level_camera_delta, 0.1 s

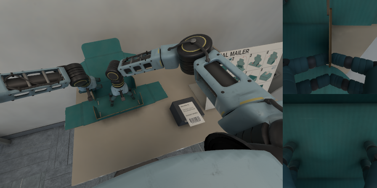R -112 552 359, 0 100 0, -94 0 -35, 112, tips 18 -65 131, 19 65 131, -19 65 131, -19 -65 131. L -276 489 395, -17 88 45, -94 0 -35, 0, tips 19 7 109, 19 -7 109, -19 -6 107, -19 5 107. Base. Head -20 54. Camera 566, 0 81 58, 100 0 0

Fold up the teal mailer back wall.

R501510500500500500487t499504502i500496501m500497502r500506502 L510506473499500500500t500495496i500509493m500506496r500493495
